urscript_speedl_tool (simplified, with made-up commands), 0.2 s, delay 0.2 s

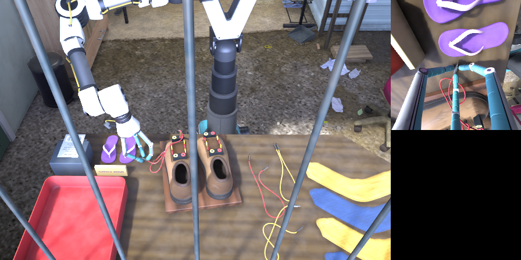R -218 1020 836, 22 97 -6, 69 -11 71, 16, tips 0 -12 201, 13 8 199, -14 8 200. Base. Camera 1835, -1 72 69, 100 2 0

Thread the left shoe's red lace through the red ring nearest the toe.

speedl(in_tool([0.000, 0.000, 0.000, 0.00, 0.00, 0.00]), a=5)
rq_move(233)
set_thumb([0.000, -0.036, -0.005])
set_index([0.000, 0.000, 0.000])
set_middle([0.000, 0.000, 0.000])
set_base([0.000, 0.000, 0.00])
